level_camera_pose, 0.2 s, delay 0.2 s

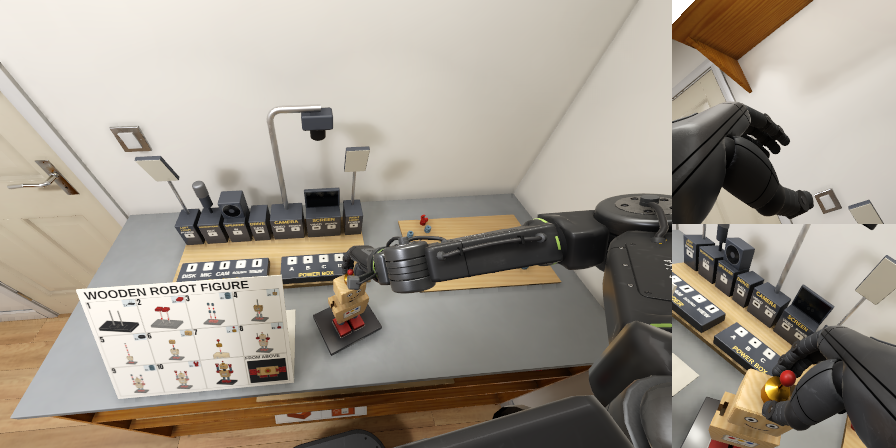R 33 515 307, -24 97 -6, -25 0 97, 23, tips 12 22 105, 20 58 105, 5 57 106, -8 36 47, -18 35 43. L -441 170 242, 1 59 80, 26 77 -58, 50, tips 13 -8 104, 17 -71 106, 3 -70 105, -11 -71 102, -23 -72 92. Base. Head -12 48. Camera 1600, 0 74 67, 100 0 0
R508629327476597494475500597023t500500500i500500500m500500500r500500500l500500500 L390543311501559580526577442050t500500500i500500500m500500500r500500500l500500500 B500500500 E500500

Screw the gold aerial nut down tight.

R508629327487597478415500553029t500498500i500501500m500503500r500499501 L390542311501559580526577442050m500499500
